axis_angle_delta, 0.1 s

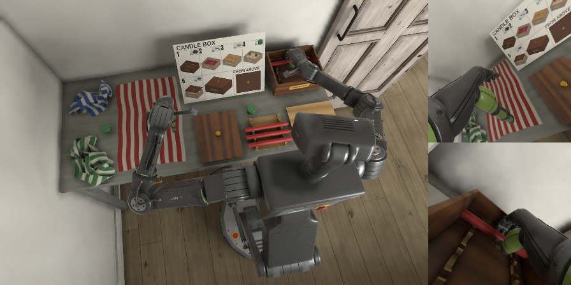R 702 -224 871, 41 0 -91, 91 7 41, 15, tips 15 30 124, 21 61 125, 4 61 125, -13 60 122, -28 59 109. L 371 393 1103, 0 0 -100, -100 0 0, 96, tips 15 12 123, 21 -106 124, 4 -106 125, -13 -107 122, -28 -104 102. Base. Camera -136 302 2052, 36 -5 -93, -18 -98 -2

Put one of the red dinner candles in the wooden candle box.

right position: 0.0 -0.1 0.0; rotation: 0.05 0.97 -0.23 0.2; gripper: 0.0; thumb: -0.1 1.8 -0.6; index: 0.0 -0.7 -0.3; middle: 0.0 -0.5 -0.2; ring: 0.0 -0.2 -0.1; little: 0.1 0.0 0.0
left position: 0.0 0.0 0.0
base: 0.0 0.0 0.0
